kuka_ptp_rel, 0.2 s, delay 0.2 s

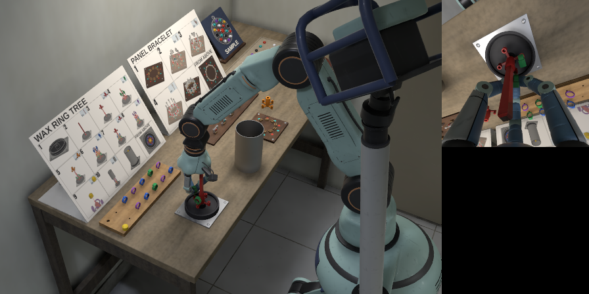R joints -3 18 112 -2 37 -25, 440 25 72, 6 -1 -100, 87 50 5, 3, tips 0 -9 147, 9 5 146, -8 5 146. Torso joints 228. Base. Camera -63 1022 1186, 29 -70 -65, -92 -39 1

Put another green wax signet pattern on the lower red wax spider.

PTP_REL {A1 0.03, A2 0.23, A3 -0.21, A4 0.30, A5 0.12, A6 -0.29}
GRIP(0.6)
